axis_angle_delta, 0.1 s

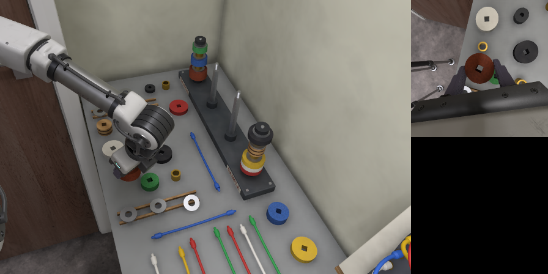R 574 43 880, 3 42 -91, 100 -6 1, 55. Base. Camera 250 -369 1555, 57 36 -74, 61 -79 8

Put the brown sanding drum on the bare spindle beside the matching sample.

position: 3.5 0.1 2.0; rotation: 0.05 -0.02 -1.00 9.3; gripper: 4.9
base: 0.0 0.0 0.0
